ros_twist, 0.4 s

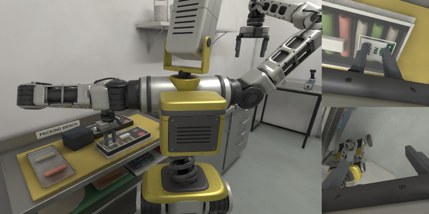R 300 -357 481, 0 0 -100, 0 -100 0, 110. L 265 322 58, 0 1 -100, -66 75 0, 29. Base. Camera -533 111 537, 94 -5 -35, -6 -100 0

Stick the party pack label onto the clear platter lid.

right_twist: {linear: {x: 0.000, y: 0.000, z: 0.000}, angular: {x: 0.00, y: 0.00, z: 0.00}}
right_gripper: {position: 0.110}
left_twist: {linear: {x: 0.000, y: 0.000, z: 0.023}, angular: {x: -0.01, y: 0.00, z: 0.00}}
left_gripper: {position: 0.030}
cmd_vel: {linear: {x: 0.000, y: 0.000}, angular: {z: 0.000}}
